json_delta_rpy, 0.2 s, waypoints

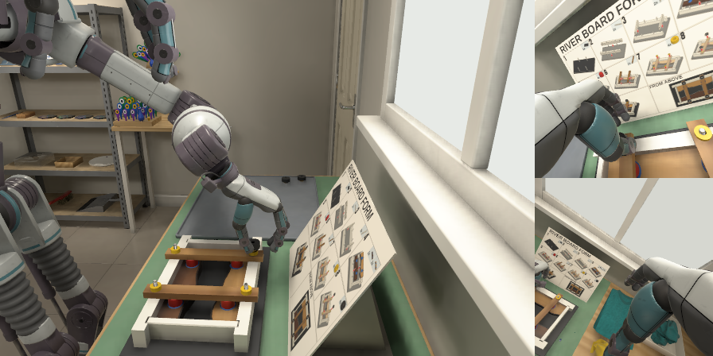R 498 -463 531, 0 0 -100, 100 0 0, 119, tips 21 -14 152, 30 130 154, 6 130 155. L 641 -125 111, -1 -1 -100, -95 -30 1, 35, tips 26 -32 153, 34 -88 155, 9 -88 155. Base. Camera 699 -873 561, -5 93 -36, 100 5 -1

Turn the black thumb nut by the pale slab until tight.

{"right": {"position": {"x": -0.7, "y": 1.7, "z": 1.3}, "rotation": {"roll": -0.1, "pitch": -0.1, "yaw": 0.0}, "thumb": {"thumb_x": 0.0, "thumb_y": 0.1, "thumb_z": 0.0}}, "left": {"position": {"x": -18.0, "y": 11.4, "z": -1.6}, "rotation": {"roll": 0.5, "pitch": 0.0, "yaw": 3.3}, "grip": 0.36, "thumb": {"thumb_x": -4.0, "thumb_y": 7.9, "thumb_z": 0.4}, "index": {"index_x": 0.0, "index_y": 0.8, "index_z": 0.0}}, "base": {"forward": -0.3, "left": 0.1, "turn_left": 0.0}}
